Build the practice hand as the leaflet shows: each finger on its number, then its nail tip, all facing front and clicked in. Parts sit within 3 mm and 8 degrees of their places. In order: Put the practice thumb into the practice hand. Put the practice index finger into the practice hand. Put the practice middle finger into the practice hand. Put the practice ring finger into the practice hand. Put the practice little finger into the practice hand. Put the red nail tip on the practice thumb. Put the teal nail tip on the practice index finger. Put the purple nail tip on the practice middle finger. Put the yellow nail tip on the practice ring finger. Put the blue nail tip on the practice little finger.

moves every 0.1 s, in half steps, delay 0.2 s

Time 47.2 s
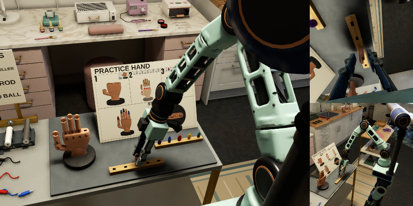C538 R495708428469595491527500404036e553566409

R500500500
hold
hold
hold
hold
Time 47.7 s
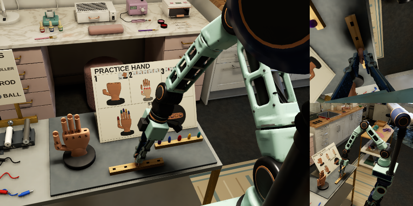C538 R495708428469595491527500404015e553566409

hold
R500480500
R500460500
R497438500e500458459
R492422501
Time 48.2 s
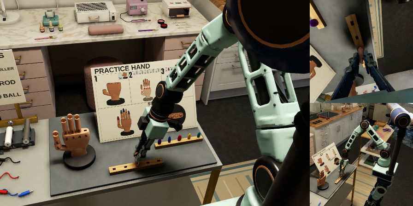C538 R495704428469595491527500404014e554563406

R474412507
R454412511
R433422517
R421434520
R410446521
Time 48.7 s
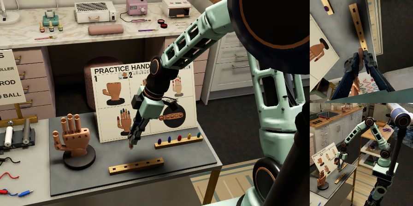C538 R486682430469595491527500404014e552553394

R406458523
R399468525
R401476525
R411488522
R428498518
